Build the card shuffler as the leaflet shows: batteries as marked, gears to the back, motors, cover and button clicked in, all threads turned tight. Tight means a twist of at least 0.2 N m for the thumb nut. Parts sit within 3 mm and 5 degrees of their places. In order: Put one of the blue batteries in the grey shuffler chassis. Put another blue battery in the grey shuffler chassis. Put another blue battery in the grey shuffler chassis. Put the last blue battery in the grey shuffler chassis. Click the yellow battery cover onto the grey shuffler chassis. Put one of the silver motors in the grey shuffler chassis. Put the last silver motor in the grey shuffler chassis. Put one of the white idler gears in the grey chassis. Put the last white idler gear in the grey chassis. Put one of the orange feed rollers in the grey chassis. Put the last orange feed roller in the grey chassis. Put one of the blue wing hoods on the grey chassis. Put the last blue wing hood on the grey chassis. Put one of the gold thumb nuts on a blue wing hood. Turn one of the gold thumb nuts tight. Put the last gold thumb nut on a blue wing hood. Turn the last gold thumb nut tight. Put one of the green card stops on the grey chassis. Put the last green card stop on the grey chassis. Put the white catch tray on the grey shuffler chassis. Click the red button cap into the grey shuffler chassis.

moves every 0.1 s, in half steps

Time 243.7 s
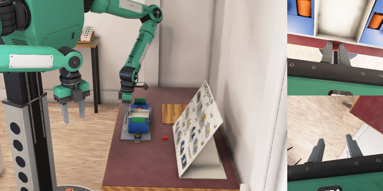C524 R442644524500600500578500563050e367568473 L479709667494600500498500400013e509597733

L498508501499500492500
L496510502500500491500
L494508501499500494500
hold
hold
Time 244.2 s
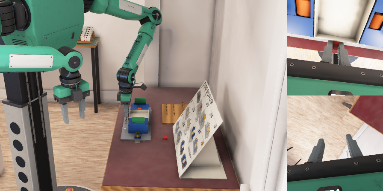C524 R442644524500600500578500563050e367568473 L479711666500600500498500400013e508600733

hold
L496502502498500501510
L496502502498500501509
hold
L498500501
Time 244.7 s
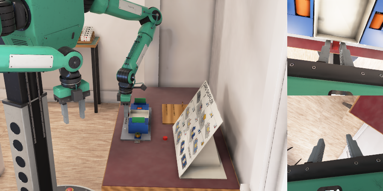C524 R442644524500600500578500563050e367568473 L478712666500600500498500400022e508600733

L498490501
L498474501
L511456495500494500500
L532440484500484500500
L558446468499470503514
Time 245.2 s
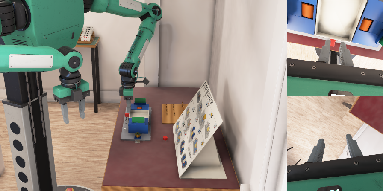C524 R442644524500600500578500563050e367568473 L483702664500600499506499400022e508595736

L584462448499458503500
L599486437498452501500e526492460
L602502429498452501500e530504443
L600514424500452500500e530514434
L593520422499456498500e526524425
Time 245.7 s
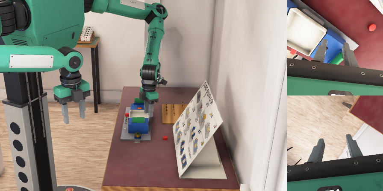C524 R442644524500600500578500563050e367568473 L509701645499600499547499412036e515594725

L584526422501460497500
L576530425502466499500
L561530434502474499500
L542526451501482497500
L525520472501488497500
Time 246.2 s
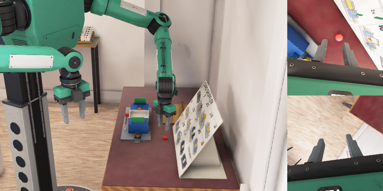C524 R442644523500600500578500563050e367568473 L525709628500600500568500427036e518602706

L513514485
L505510496
L500508500
hold
hold
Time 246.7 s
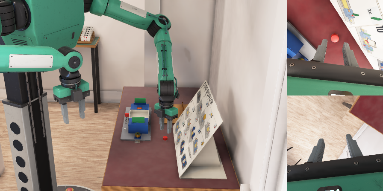C524 R442644524500600500578500563050e367568473 L527711627500600500569500428036e518604703

hold
L496514502
L496530502
L496538500e496518480
L500534500500498500500
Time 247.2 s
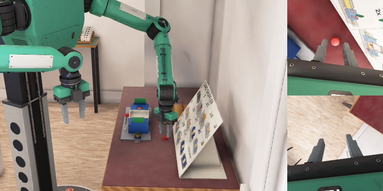C524 R442644524500600500578500563050e367568473 L526718626500600500569500428036e518607701

L498526501
L498516501
L498506501
L499502503500500500464
hold
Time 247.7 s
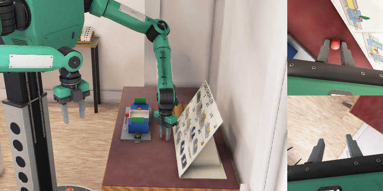C524 R442644524500600500578500563050e367568473 L526721626500600501570501428021e517609699

hold
hold
L498496501
L498484501
L498466501
L489436505498506501500
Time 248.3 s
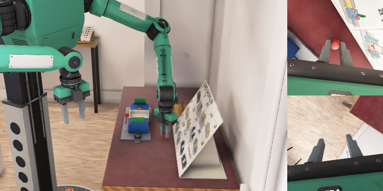C524 R442644524500600500578500563050e367568473 L526716626500600500569500428020e517607700

L471412508498514501500
L448408516500526500500e513446540
L425416522500534500500e509450540
L407428527498542501500e502460540
L394442533499548503500e498470536
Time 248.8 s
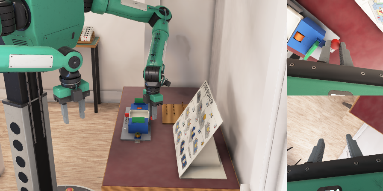C524 R442644524500600500578500563050e367568473 L508694632500600498545499411020e520595712

L390460539501550502500e497482528
L389476542500550500500e495494518
L392504543502548499500
L397530543503544501500
L424558535503532501500
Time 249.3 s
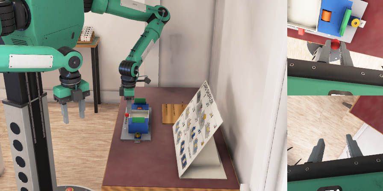C524 R442644524500600500578500563050e367568473 L481695643500600500504500400020e518595716

L454576524500518500500
L477572512500508500500
L492552506
L499532503
L501518502
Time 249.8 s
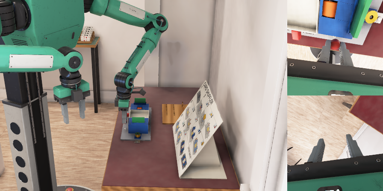C524 R442644524500600500578500563050e367568473 L477709645500600500498500400020e515605713

L498510501
L498506501
hold
hold
hold
L499512503
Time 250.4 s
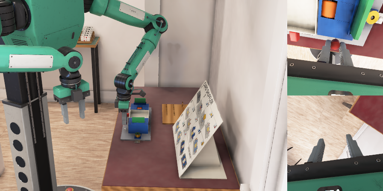C524 R442644524500600500578500563050e367568473 L477711645500600500498500400020e515606713

L500526504
L500532504
L500530504
L499522503
L498514501
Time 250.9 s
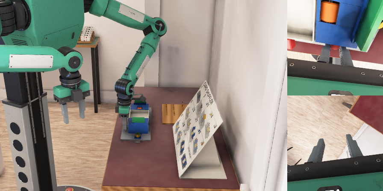C524 R442644524500600500578500563050e367568473 L478718645500600500499500400020e513610712

L498514501
L498516501e502504488
L498522501
L497526499
hold
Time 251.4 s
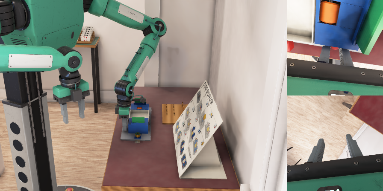C524 R441644524500600500578500563050e367568473 L478719645500600501499501400021e514610710

hold
L498522501
hold
L498518501
L498508501
L497496499
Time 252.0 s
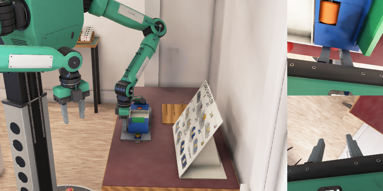C524 R442644524500600500578500563050e367568473 L478720645500600501499501400020e514610710

L497494499
hold
hold
hold
hold
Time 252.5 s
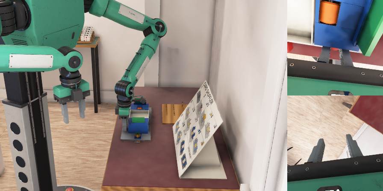C524 R442644524500600500578500563050e367568473 L478720645500600500499500400020e514610710

hold
L497494499500502500510
L497494499500502500509
hold
L499498503
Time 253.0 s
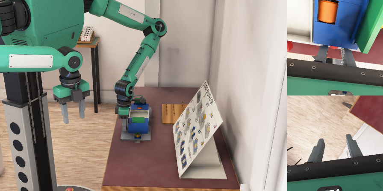C524 R442644524500600500578500563050e367568473 L477719645500600500498500400029e514610710

L499492503
L499478503
L496458511
L490438526499500498500
L488424542501500497540
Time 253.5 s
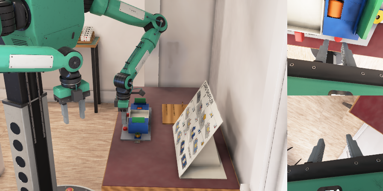C524 R442644524500600500578500563050e367568473 L476709649501600500498500400029e514605715

L493418553
L503428547500500500500
L508444534
L508464518
L506484508501500502500
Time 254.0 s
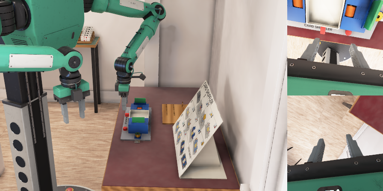C524 R442644524500600500578500563050e367568473 L477694657501600500498500400069e513594729

L502496505
L502502504
L499504503
hold
hold
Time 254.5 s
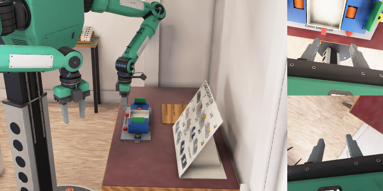C524 R442644524500600500578500563050e367568473 L478694658500600500498500400069e513593730

hold
hold
hold
hold
hold
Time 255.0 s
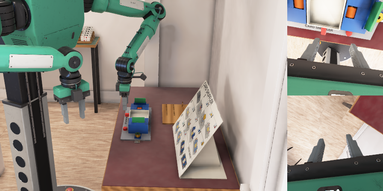C524 R442644524500600500578500563050e367568473 L478694658500600500498500400069e513593730

hold
hold
hold
hold
hold
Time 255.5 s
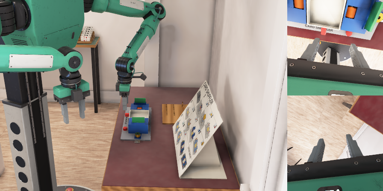C524 R442644524500600500578500563050e367568473 L478694658500600500498500400069e513593730

done
